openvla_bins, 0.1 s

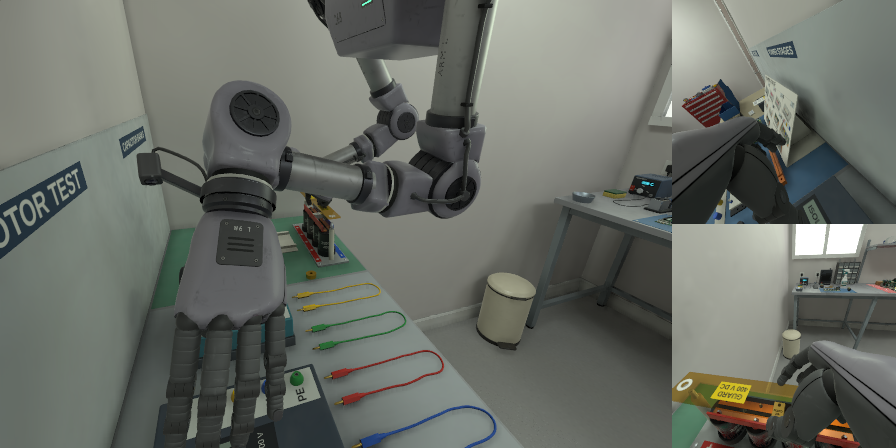R -60 -74 1060, -20 54 82, 97 -1 25, 25, tips 14 19 125, 23 74 125, 5 45 63, -12 43 55, -28 40 51. L -114 127 269, -21 92 32, -26 -37 89, 96, tips 15 12 123, 26 -105 124, 5 -106 125, -16 -106 122, -40 -102 103. Base. Camera 499, 2 -92 -39

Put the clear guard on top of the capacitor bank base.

127 131 130 130 128 128 26 128 128 128 128 128 128 128 128 128 128 128 128 128 128 128 128 128 128 128 128 128 255 128 128 128 128 128 128 128 128 128 128 128 128 128 128 128 128 128 128
